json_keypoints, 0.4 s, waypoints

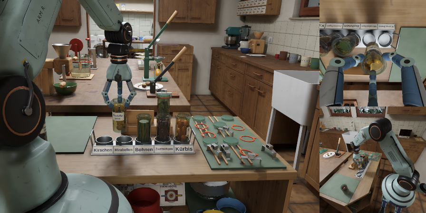R -207 -513 172, 1 -3 -100, 87 -49 2, 48, tips 0 -30 146, 29 16 146, -28 17 146. Base. Camera -261 451 465, -10 -95 -30, -100 9 3
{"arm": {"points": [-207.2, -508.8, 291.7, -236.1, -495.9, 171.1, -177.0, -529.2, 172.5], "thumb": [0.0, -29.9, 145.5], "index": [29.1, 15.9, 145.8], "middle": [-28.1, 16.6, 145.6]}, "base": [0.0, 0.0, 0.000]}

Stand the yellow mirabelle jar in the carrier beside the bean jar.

{"arm": {"points": [-227.1, -488.2, 279.1, -250.1, -478.1, 158.8, -203.7, -504.2, 159.5], "thumb": [0.0, -15.9, 140.4], "index": [9.5, 4.7, 137.8], "middle": [-9.4, 6.6, 137.8]}, "base": [0.1, 0.0, 0.000]}
